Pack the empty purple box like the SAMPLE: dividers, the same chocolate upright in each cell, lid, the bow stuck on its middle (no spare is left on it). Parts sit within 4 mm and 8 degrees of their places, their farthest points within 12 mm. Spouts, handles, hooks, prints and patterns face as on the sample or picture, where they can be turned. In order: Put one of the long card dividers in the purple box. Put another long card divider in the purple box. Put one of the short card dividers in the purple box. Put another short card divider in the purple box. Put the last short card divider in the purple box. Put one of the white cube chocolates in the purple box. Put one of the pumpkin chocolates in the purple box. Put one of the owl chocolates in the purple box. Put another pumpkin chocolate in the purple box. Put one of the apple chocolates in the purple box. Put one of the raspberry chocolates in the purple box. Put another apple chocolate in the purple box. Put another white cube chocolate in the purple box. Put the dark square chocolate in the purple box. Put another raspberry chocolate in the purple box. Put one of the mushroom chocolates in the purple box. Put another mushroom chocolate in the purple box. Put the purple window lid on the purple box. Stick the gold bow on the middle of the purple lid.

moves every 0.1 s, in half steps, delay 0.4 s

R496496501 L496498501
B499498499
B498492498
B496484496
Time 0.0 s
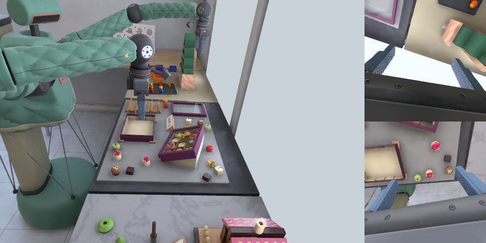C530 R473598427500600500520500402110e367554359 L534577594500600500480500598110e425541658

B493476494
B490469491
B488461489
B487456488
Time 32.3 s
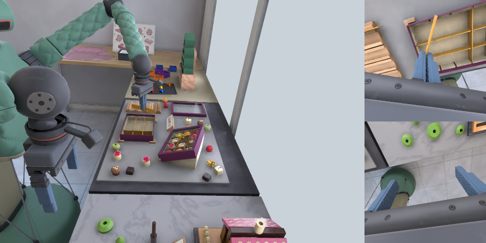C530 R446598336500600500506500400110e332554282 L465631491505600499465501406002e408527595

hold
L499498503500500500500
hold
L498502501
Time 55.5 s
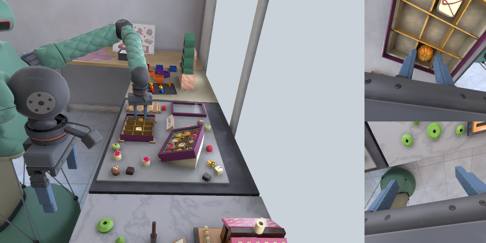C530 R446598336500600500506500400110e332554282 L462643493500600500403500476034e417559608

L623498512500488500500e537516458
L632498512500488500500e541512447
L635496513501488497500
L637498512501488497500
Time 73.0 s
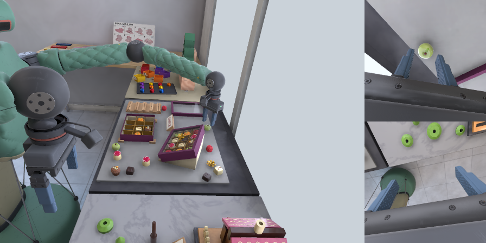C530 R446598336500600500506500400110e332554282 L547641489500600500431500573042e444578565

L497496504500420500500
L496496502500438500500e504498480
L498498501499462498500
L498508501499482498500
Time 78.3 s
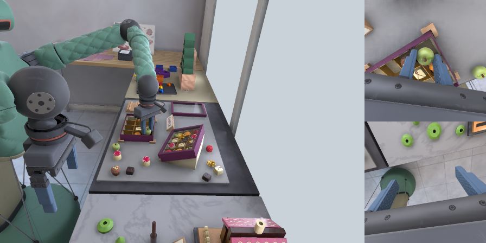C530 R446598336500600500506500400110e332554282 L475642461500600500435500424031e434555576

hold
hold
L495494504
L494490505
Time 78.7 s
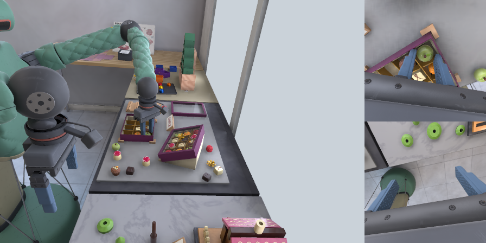C530 R446598336500600500506500400110e332554282 L475644461500600500435500424034e434555576

L495478504e500492491
L497470504500502500500
L500468513500510500500
L504476527500524500503
L511486555500548500500
L514494580500572500500
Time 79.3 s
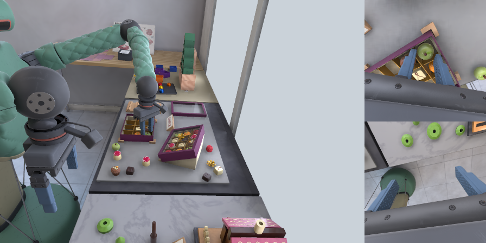C530 R446598336500600500506500400110e332554282 L474642461500600500435500424034e433554577

L518498598500588500500e477538573
L520498606500598500500e472538576
L520496606500598500500e471540574
L520496606500598500500e469540570
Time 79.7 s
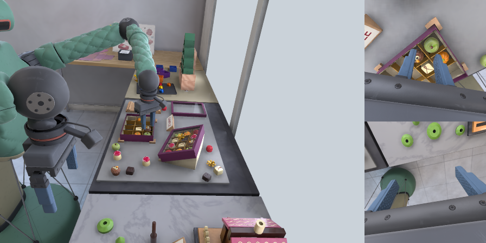C530 R446598336500600500506500400110e332554282 L476637467500600500422500437035e431554582

L520498601502596499500e468536564
L520502601502596499500e469538559
L520502601502596499500e466538558
L519504604500596500500e464534555
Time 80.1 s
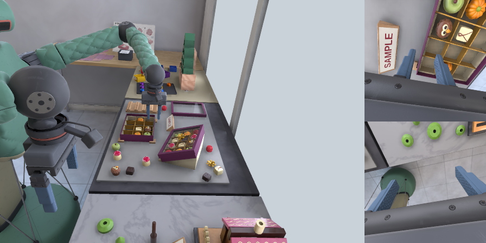C530 R446598336500600500506500400110e332554282 L480637487500600499400500498037e424561600

L519508604500596500500
L519510600500592500500
L515512588502584499500
L510508562502560499500
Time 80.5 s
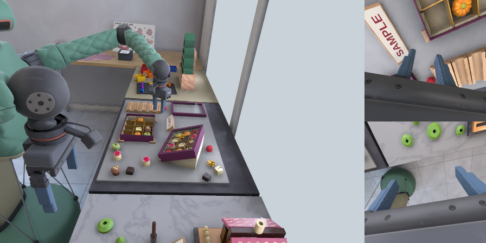C530 R446598336500600500506500400110e332554281 L484638508500600500422500562037e416568614

L506502535500534500500e495508507
L503498516500516500500
hold
L498498501
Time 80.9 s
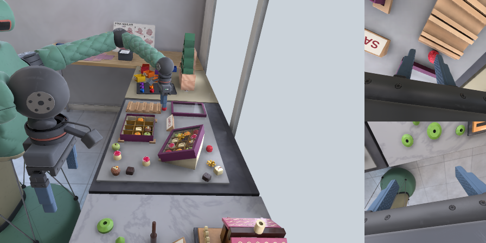C530 R446598336500600500506500400110e332554281 L488640529500600500475500597037e407575626

hold
hold
L496508502
L496518502
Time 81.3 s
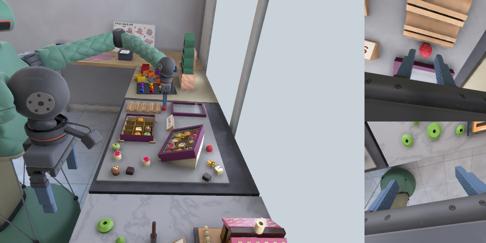C530 R446598336500600500506500400110e332554281 L490641533500600500491500600037e405576627

L498528501
L498526501
L498520501
L499508503500500500490
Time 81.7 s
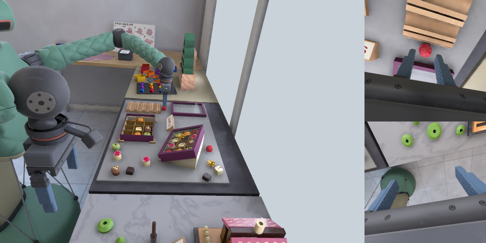C530 R446598336500600500506500400110e332554282 L489642533500600500491500600037e405576628

hold
L498496501
hold
hold
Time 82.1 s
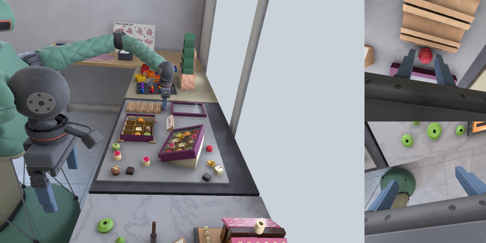C530 R447598336500600500506500400110e332554282 L489647533500600500491500600037e406579628

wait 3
L496480502
L496462502500498500500
L495436494499488498500e504472489
L490424483500474500500e507462483
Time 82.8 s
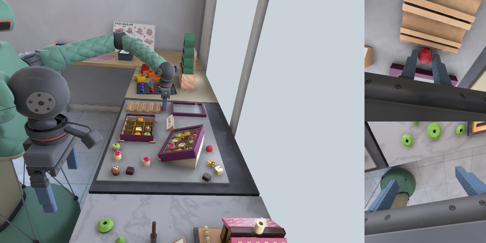C530 R446598336500600500506500400110e332554281 L490647533500600500491500600028e406579627

L483432464500446500500e512462479
L476458449500422500500e520472473
L473482440500408500500e527478467
L472492436498404501500e528474462
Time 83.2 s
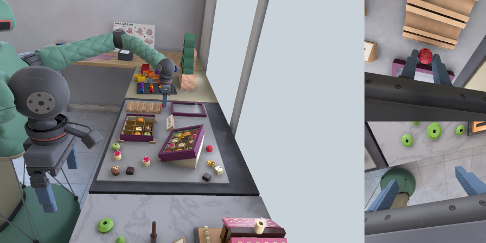C530 R446598336500600500506500400110e332554281 L489641533500600500488500599028e405576627

L470498437498402501500
L470498437500400500500
L469502435500398500500e530476457
L469504435499400498500e529474455
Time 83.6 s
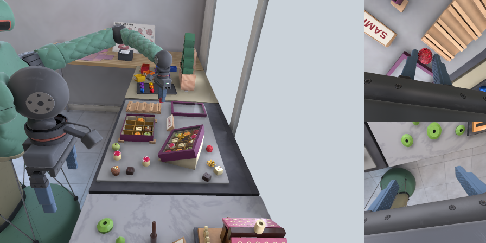C530 R446598336500600500506500400110e332554281 L485631523500600500442500581028e408569623

L471512439499402498500e529478455
L471520439498404501500e530480452
L476520445498416501500
L483514464500440500500
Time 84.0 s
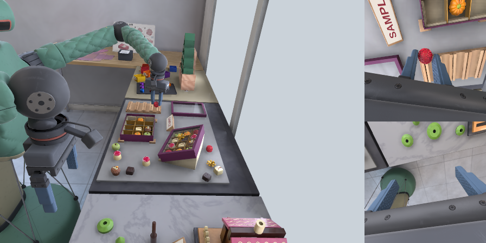C530 R446598336500600500506500400110e332554282 L479632509500600500403500523028e412563616

L488508479500466500500
L492502493498484501500
hold
L499498503499500498500
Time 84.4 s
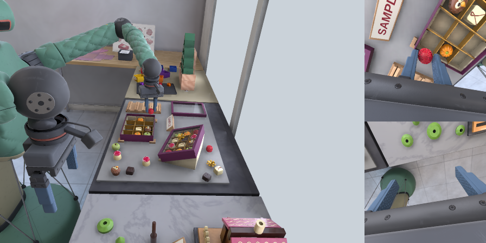C530 R446598336500600500506500400110e332554282 L474635496500600500409500459028e417557607

hold
hold
L496508502500500500500
L497520504500498500500
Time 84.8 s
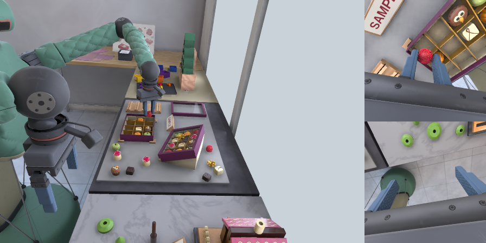C530 R446598336500600500506500400110e332554282 L473637493500600500417500444028e418557605

L497530504
L499530503
L498520501
L498508501500500500503
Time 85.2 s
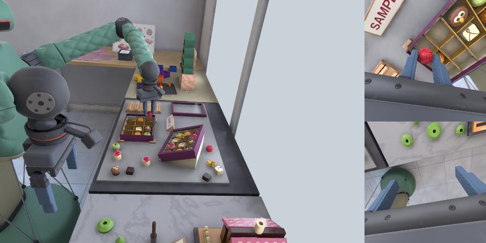C530 R446598336500600500506500400110e332554282 L473637493500600500417500445028e418557605

hold
hold
hold
hold
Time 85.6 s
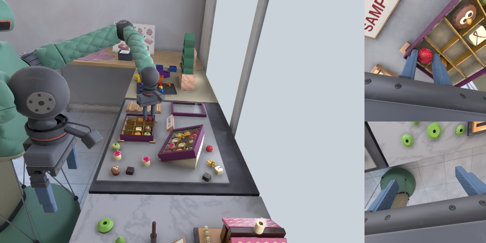C530 R447598336500600500506500400110e332554282 L473644494500600500417500444028e420560605

hold
L496496502
L494490501
L494478501
L497464504e498488496
L493438512e487474504
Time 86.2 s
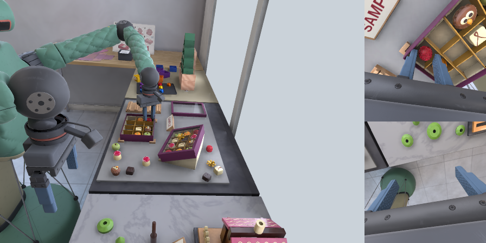C530 R446598336500600500506500400110e332554282 L473644494500600500417500444031e420560605

L486412527500500500509e474466515
L471408551e455470539
L458424575e442484559
L447450598e428500577
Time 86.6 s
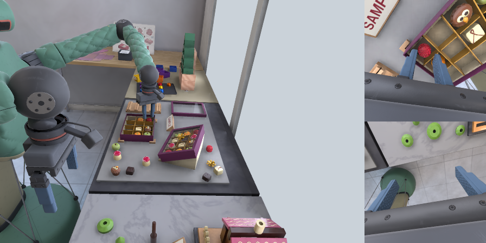C530 R446598336500600500506500400110e332554282 L472640494500600500417500444031e419559606

L443474609e421512584
L440492615e415526587
L441496613e414532583
L439498613e406538582
